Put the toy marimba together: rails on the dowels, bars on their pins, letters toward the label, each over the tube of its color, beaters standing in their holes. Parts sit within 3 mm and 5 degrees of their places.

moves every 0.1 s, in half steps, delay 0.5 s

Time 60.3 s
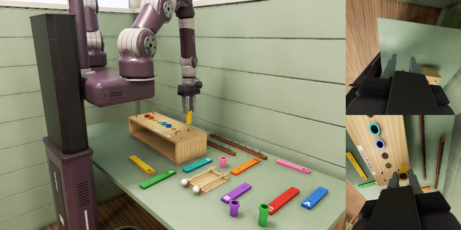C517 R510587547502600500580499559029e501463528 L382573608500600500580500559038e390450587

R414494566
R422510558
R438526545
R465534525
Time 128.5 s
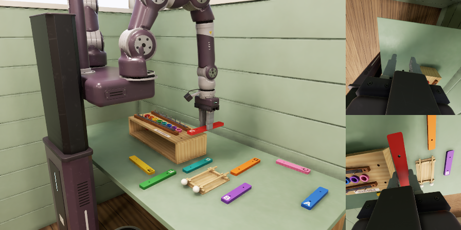C517 R529594509501600500561499421029e513468503 L382573608500600500580500559038e390450588

R427492586
R426492587
R427492586
R427492586
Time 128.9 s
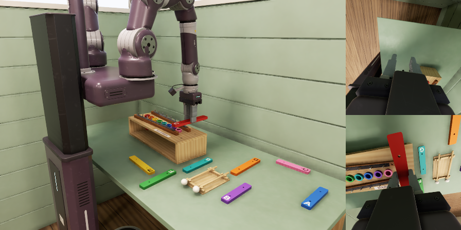C517 R514592528501600500561499421029e500467516 L382573608500600500580500559038e390450588

R427492586
R429490585503502503500
R429490587
R427492586
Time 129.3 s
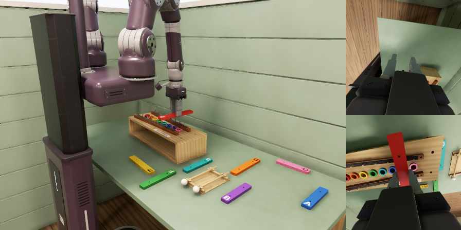C517 R499591547501600500561499420029e487468526 L382573608500600500580500559038e390450588

R429494585
R429498585
R437512573501502501500
R451528558
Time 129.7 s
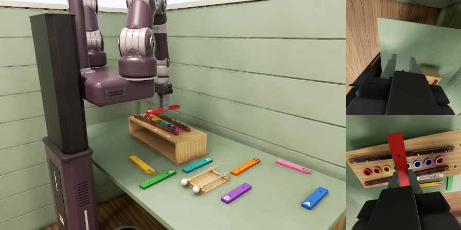C517 R484589565501600500560499420029e476471533 L382573608500600500580500559038e390450588

R472536532
R490532510
R500520500
hold
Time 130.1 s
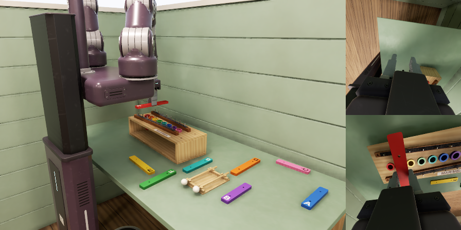C517 R467590585501600500559499420029e467479541 L382573608500600500580500559038e390449588

hold
hold
hold
hold
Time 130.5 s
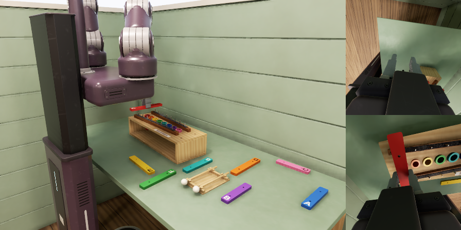C517 R464596590501600500559500419029e465486544 L382573608500600500580500559038e390449588

hold
R502498496
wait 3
R501504499
R504510499500498500500
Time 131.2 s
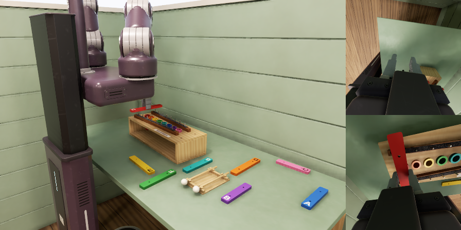C517 R464597590501600501559500419029e465486544 L382573608500600500580500559038e390449588

R504512499
R501508499
R500508497
R500508497
R500508497
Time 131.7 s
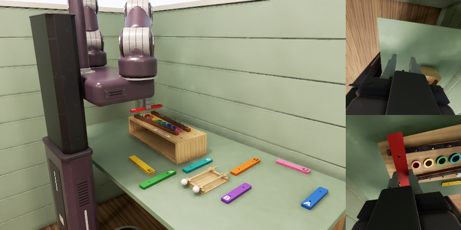C517 R465598590501600500560500420029e465487544 L382573608500600500580500559038e390449588

R500508497
R500510497
R500508497
R500504497
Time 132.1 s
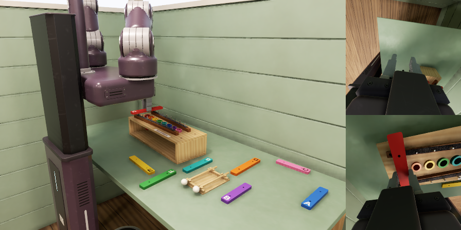C517 R465600590501600501560500420029e465489545 L382573608500600500580500559038e390449588

hold
hold
R501498499500500500510
R501498499500500500503
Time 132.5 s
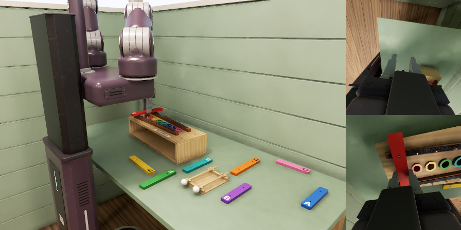C517 R465603590501600501560500420029e465491545 L382573608500600500580500559038e390449588

R500492497
R500482497
R504466493
R513450485
